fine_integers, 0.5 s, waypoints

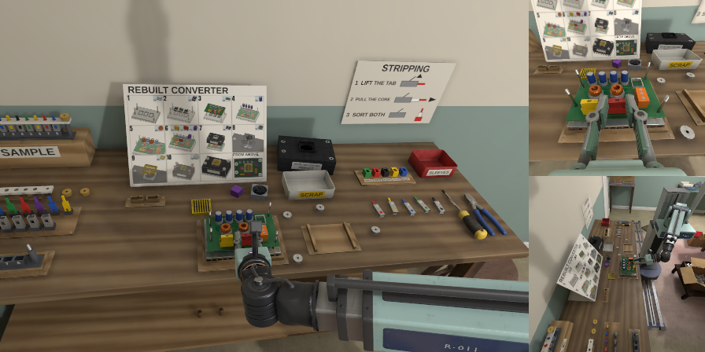R 490 -392 85, -1 -93 -36, -100 1 1, 28. Base. Camera 595 153 753, -18 -74 -64, -98 16 9
48999,-39158,8536,14757,-14685,9953,2762,0,0,0

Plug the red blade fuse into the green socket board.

48992,-39156,8022,14669,-14587,10019,4304,14,1,0
